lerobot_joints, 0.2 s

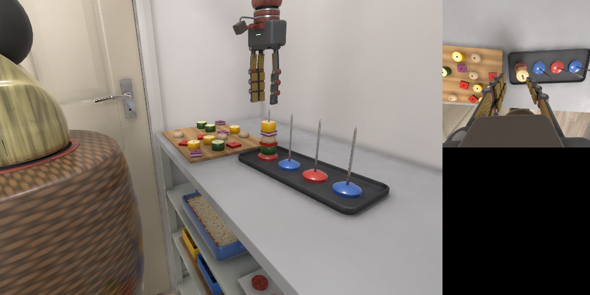R joints 14 11 27 95 0 47 1, 566 -130 181, 1 0 -100, -25 -97 0, 50. Torso joints 265. Camera -20 -510 279, 69 65 -33, 68 -74 -3
{"j1.pos": 13.7, "j2.pos": 10.6, "j3.pos": 26.7, "j4.pos": 95.1, "j5.pos": 0.1, "j6.pos": 46.7, "j7.pos": 0.8, "grip.pos": 38, "t1.pos": 265.0}

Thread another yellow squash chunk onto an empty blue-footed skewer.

{"j1.pos": 8.2, "j2.pos": 13.4, "j3.pos": 26.0, "j4.pos": 92.0, "j5.pos": 0.1, "j6.pos": 48.0, "j7.pos": 6.3, "grip.pos": 38, "t1.pos": 264.9}
